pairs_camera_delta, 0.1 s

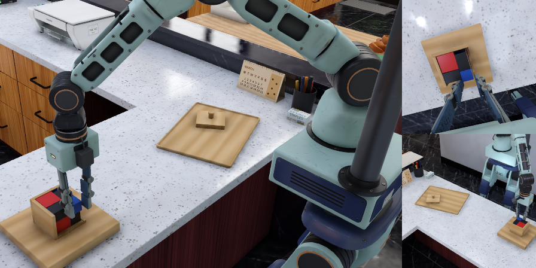R -279 158 1037, -7 85 51, 65 -35 67, 34. Base. Camera 793, 7 -85 -52

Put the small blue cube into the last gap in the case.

position x=+0 y=+0 z=+0 rotation rx=-0.1 ry=+0.0 rz=+0.0 grip=+8 | base forward=+0 left=+0 turn_left=+0.0
